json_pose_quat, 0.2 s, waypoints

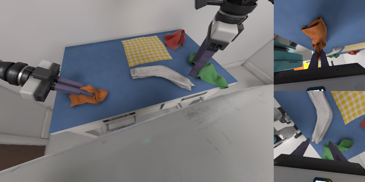R 336 -345 862, 0 0 -100, 71 -71 0, 84. L 380 93 817, -22 -78 -59, 96 -28 0, 10. Base. Head -19 58. Camera 135 -22 1137, 50 -17 -85, -32 -95 0
{"right": {"position": [0.336, -0.345, 0.862], "rotation": [0.002, -0.924, -0.384, -0.001], "gripper": 0.084}, "left": {"position": [0.380, 0.093, 0.817], "rotation": [0.274, 0.712, 0.535, -0.363], "gripper": 0.010}, "base": [0.000, 0.000, 0.000], "head": [-0.327, 1.014]}

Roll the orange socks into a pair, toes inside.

{"right": {"position": [0.336, -0.344, 0.862]}, "left": {"position": [0.379, 0.093, 0.817], "rotation": [0.275, 0.710, 0.538, -0.362], "gripper": 0.009}}
